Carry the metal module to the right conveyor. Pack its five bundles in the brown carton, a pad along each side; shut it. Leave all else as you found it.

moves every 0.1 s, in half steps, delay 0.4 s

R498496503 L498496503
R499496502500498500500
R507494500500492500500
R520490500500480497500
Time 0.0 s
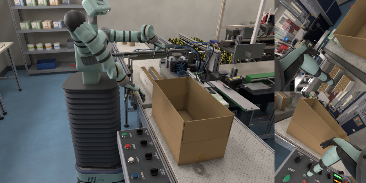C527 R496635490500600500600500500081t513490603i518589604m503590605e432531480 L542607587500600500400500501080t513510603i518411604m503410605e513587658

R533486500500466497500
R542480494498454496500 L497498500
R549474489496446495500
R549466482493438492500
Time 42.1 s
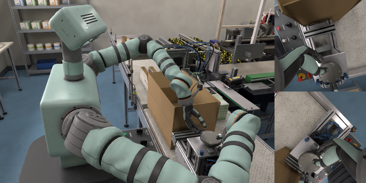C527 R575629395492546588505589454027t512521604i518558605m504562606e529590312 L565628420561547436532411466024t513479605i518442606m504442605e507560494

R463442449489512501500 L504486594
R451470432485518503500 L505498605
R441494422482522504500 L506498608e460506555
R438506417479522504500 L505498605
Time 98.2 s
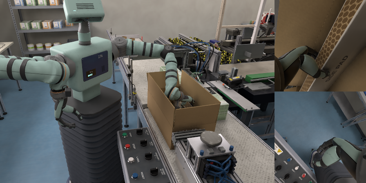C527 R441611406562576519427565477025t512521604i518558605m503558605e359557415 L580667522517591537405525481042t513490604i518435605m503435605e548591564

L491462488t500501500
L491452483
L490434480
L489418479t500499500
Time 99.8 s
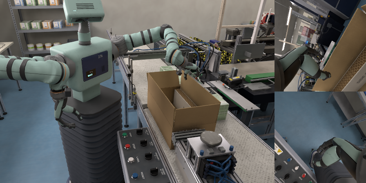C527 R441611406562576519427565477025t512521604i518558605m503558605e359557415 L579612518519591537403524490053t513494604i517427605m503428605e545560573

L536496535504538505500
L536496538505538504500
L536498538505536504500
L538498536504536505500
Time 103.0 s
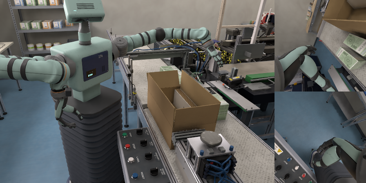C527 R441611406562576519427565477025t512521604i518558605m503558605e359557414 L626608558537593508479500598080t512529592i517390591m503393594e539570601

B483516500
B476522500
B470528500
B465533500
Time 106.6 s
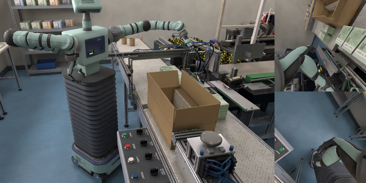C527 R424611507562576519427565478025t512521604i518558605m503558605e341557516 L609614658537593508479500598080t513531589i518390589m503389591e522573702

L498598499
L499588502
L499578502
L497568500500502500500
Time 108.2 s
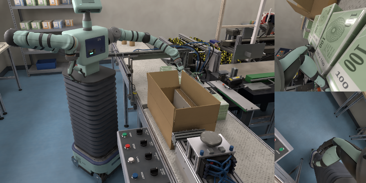C527 R424611508562576519427565478025t512521604i518558605m503558605e341557516 L600669656533594506479501598080t510531589i515389589m503389591e522597702

L445496490492502524500t504501499e491508515
L456494491493502520500i503499499e491508511
L474490495495502514500i502499499e494510505
L496488499497500508500e501514496
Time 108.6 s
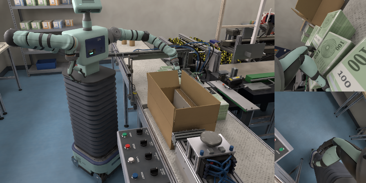C527 R424611508562576519427565478025t512521604i518558605m503558605e341557516 L588670653517599500480503598080t512531589i518391591m503389591e520595706

L513486503i500499499e507516488
L522484504t501501500i499499499e511512483
L523486503t498500500i497500500e509508482
L513490503
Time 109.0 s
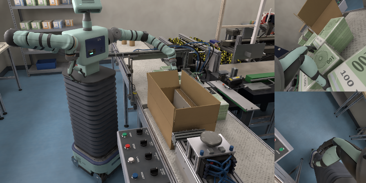C527 R424611508562576519427565478025t512521604i518558605m503558605e341557516 L580669652502600495480505598080t514531589i520391591m503389591e518596708

hold
Lt499500500
L497496500
hold
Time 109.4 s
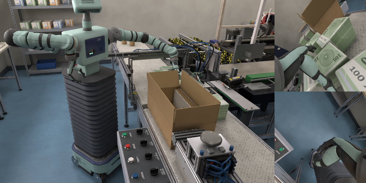C527 R424611508562576519427565478025t512521604i518558605m503558605e342557516 L584667652501600495480505598080t515532589i520390590m503389591e519599705

hold
hold
L496498499
hold
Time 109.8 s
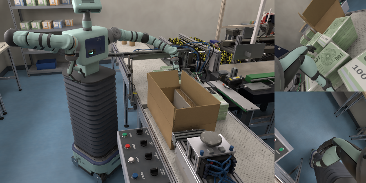C527 R424611508562576519427565478025t512521604i518558605m503558605e341557516 L584666652501600495480505598080t513531589i518390590m503389591e519599705

hold
L499496502
hold
L500496500t500495505i500506505m501506505
L503496502500498500500t500490509i500512509m501511509
L503496502i500503502m500502501
Lt500490505i500507503m500503500
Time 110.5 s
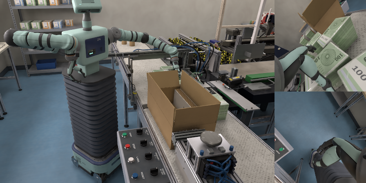C527 R424611508562576519427565478025t512521604i518558605m503558605e342557516 L584667652501600495480505598080t513531589i518390590m503389591e519599705

Lt500502498i500504503m500504503
Lt500503498i500503503m500504504
Lt500502499i500502502m500503503
Lt500497502i500505503m500506504
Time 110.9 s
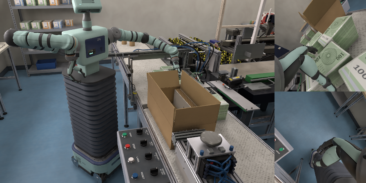C527 R424611508562576519427565478025t512521604i518558605m503558605e342557516 L585666652501600495479505598080t513524596i518398596m504397597e519599705

Lt500490506i500510506m500511506
Lt500489507i500512506m500512506
Lt500490505i500513504m500513503
Lt500493503i500512502m500512501
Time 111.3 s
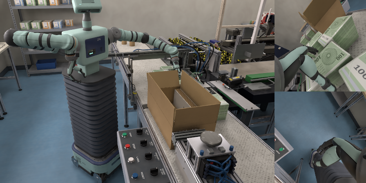C527 R424611508562576519427565478025t512521604i518558605m503558605e342557516 L585666652501600495479505598080t513523596i518401598m504399599e519599705

Lt500499501i500507501m500512501
Li500500501m500513500
Lt501485504i500510502m500503501
Lt501468505i499520501m500507500
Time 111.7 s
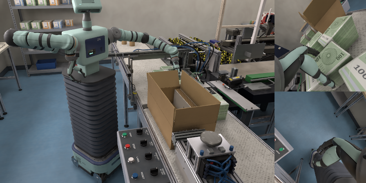C527 R424611508562576519427565478025t512521604i518558605m503558605e342557516 L585666652501600495479505598080t513513602i518413605m504412605e519599705

Lt502456502i499529499m500511499
Lm500513499
Li499528499m500515499
L498498499500500500500
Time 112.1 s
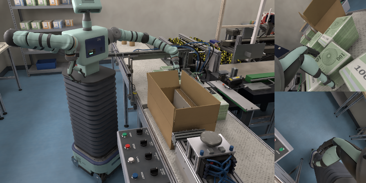C527 R424611507562576519427565478025t512521604i518558605m503558605e341557516 L585666652501600495479505598080t512514602i518417606m504419605e520599705

hold
hold
L497480500
L497462500
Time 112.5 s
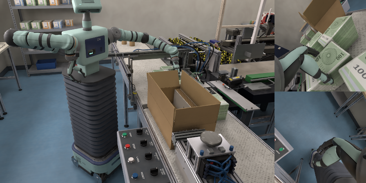C527 R424611508562576519427565478025t512521604i518558605m503558605e342557516 L585666653501600495479505598076t512507604i517418605m503418605e519599705

L500442500
L497422500
L496412499
L494410498
L496404499t500463500
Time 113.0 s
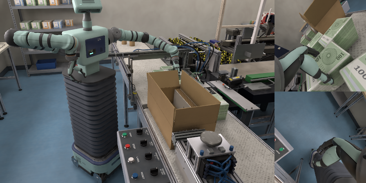C527 R424611508562576519427564478025t512521604i518558605m503558605e342557516 L585664653501600495479505598077t513508604i517418605m503418605e519597706

L497398500
L497394500
L497390500
L496386499e498456496
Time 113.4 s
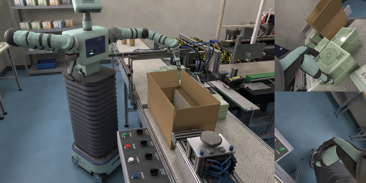C527 R424611508562576519427565478025t512521604i518558605m503558605e341557516 L585648653501600495479505598077t513508604i517418605m503418605e518588709

L494384498e500458493
L494386495e499468492
L489388489e501470488
L479400469497496498500
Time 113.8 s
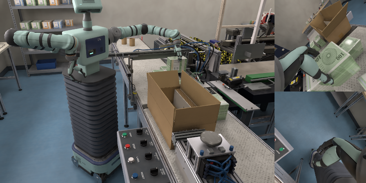C527 R424611508562576519427564478025t512521604i518558605m503558605e341557516 L585627653501600495479505598076t513508604i517418605m503418605e517579711

L466414446495494496500
L454438429492494497500
L447462419492492497500
L444478412491492495500
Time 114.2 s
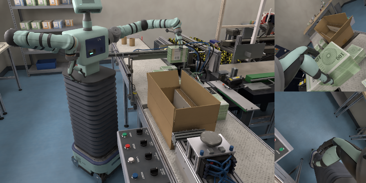C527 R424611508562576519427564478025t512521604i518558605m503558605e341557516 L585604652501600495479505598076t512508604i517418605m503418605e517571710

L444486409491492495500
L444490409492492494500
L443490411490492493500
L444488412489492494500
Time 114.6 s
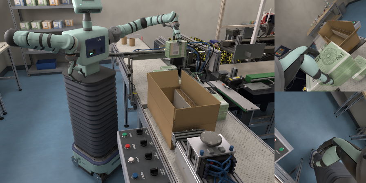C527 R424611508562576519427564478025t512521604i518558605m503558605e341557516 L576593637504600491474509596076t512508604i517418605m503418605e516567709

L446486416491494495500
L454488432492496497500
L468490453495496496500
L481490478497498498500
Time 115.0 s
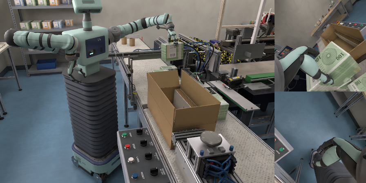C527 R424611508562576519427564478025t512521604i518558605m503558605e341557516 L565592617509599486468516593076t512508604i517418605m503418605e518567706

hold
hold
hold
hold
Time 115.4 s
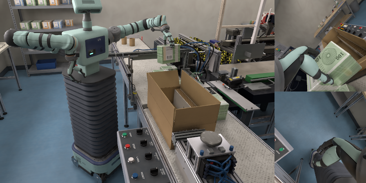C527 R424611507562576519427565478025t512521604i518558605m503558605e341557516 L556591601513598482464521591076t512508603i517419605m503418605e523569700

hold
hold
L494492501
hold
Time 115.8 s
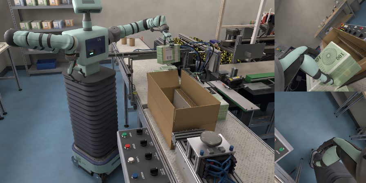C527 R424611508562576519427565478025t512521604i518558605m503558605e341557516 L556591601513597481464522591076t512508603i517419605m503418605e523569699

hold
hold
B503497499
B513490496
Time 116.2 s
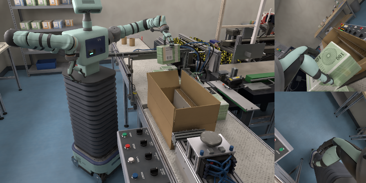C527 R424611507562576519427565478025t512521604i518558605m503558605e341557516 L556591600513597481464522591076t512508603i517419605m503418605e523569699

B525481492
B534473488
Lt500463501i500528499 B538470487
B536471488
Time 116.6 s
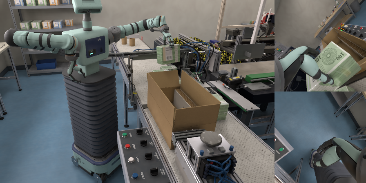C527 R424611507562576519427565478025t512521604i518558605m503558605e341557516 L556591600513597481464522591076t512508603i517419605m503418605e523569698

B529476490
B517486494
B508494497
B509494497
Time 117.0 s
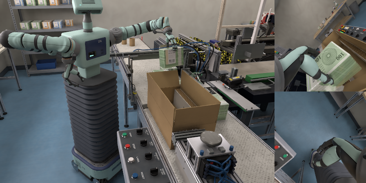C527 R424611490562576517426565480025t512521604i518558605m503558605e342557501 L559591578512597481467522592077t512508603i517419605m503418605e530569677

B518489494
B529482491
B538475488
B545469485
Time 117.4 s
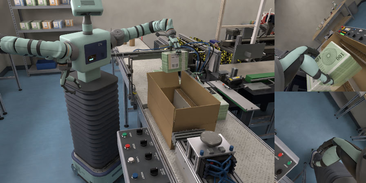C527 R423611477563576516426565482025t512521604i518558605m503558605e341556493 L560591563512597481469522593077t512508603i518419605m504418605e532568666

B550466483
B552465483
B551466483
B549468484
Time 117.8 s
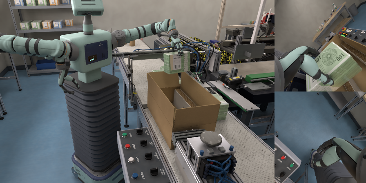C527 R424610467563576513425564483025t512521604i518558605m503558605e343557480 L563591549511597480471522593077t511509603i518419605m504419606e539569647

B544471486
Lt502462501 B537475488
B529481490
B520488493
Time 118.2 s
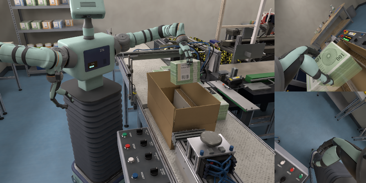C527 R424611438564576511425565488025t512521604i518558605m503558605e343557458 L567591513510597480476522595077t512509603i518419605m504419606e547569616

B509494497
hold
hold
hold
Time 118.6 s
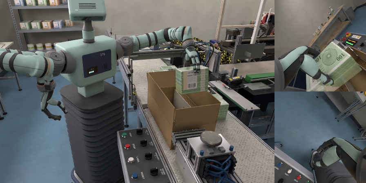C527 R423612418564576509424565491025t512521604i518558605m503558605e343557442 L569592487509598480480521596077t512509603i518419605m504419606e553569592

hold
hold
hold
hold
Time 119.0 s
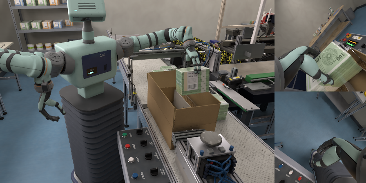C527 R422610417564576508424565490025t512521604i518558605m503558605e343557440 L568591486510597479481522596077t512509603i518419605m504419606e553568589

hold
hold
L496512502t503462501m500513499
L498538496
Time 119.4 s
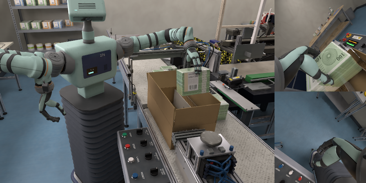C527 R423611416564576508424564491025t512521604i518558605m503558605e343557439 L569592484509598480481522596077t512509603i518419605m504419606e554569588

L500560493497500500500
L499572494
L495576496498498499500
L495576496497498498500
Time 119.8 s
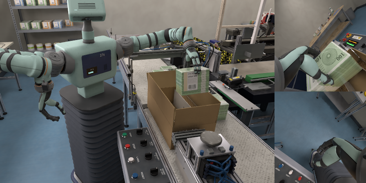C527 R422611417564576508424565491025t512521604i518558605m503558605e343557440 L569593485510597479481522596077t512509603i518419605m504419606e554569588

L497574498
L497570498497498500500
L497552498t500462501
L497532498498500499500
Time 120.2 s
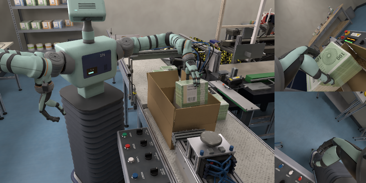C527 R423611416564576508424565491025t512521604i518558605m503558605e343557439 L569610483510597478480523595077t514509603i518419605m504419606e555576588

L497512500
L496496502
hold
hold
